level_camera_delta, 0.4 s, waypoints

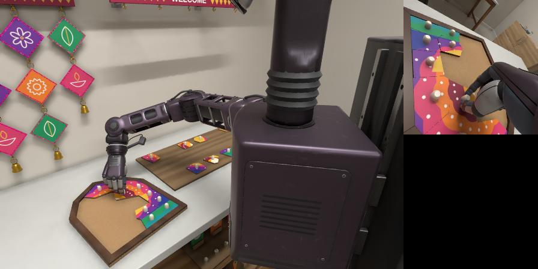R -267 466 630, 0 100 1, 5 1 -100, 4, tips 13 27 104, 13 50 106, 5 37 61, -8 34 53, -18 33 48. Base. Camera 1255, -1 40 91, 100 3 0

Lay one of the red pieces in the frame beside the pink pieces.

R500500500500500500508t500495500i500506500m500500500r500500501l500500500
